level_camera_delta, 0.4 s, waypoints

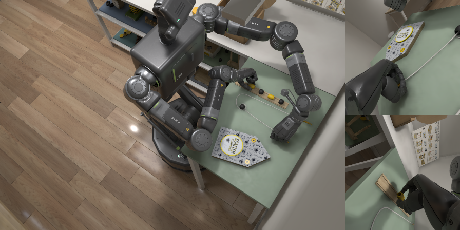R 179 1249 746, 46 83 -33, 63 -4 78, 7, tips 15 32 124, 15 63 125, 6 44 68, -10 40 60, -21 40 54. L 271 1281 498, 0 100 0, 80 0 60, 0, tips 18 -40 107, 20 -52 108, 7 -43 70, -10 -40 62, -21 -40 56. Base. Camera 1283, -14 89 44, 99 16 0

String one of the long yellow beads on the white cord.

R498464437538522514493t501508498i501493498m500500496r500501497l500501497 L520459489484496486501t501494497i501506497m500500496r500500496l500500497 B500500500
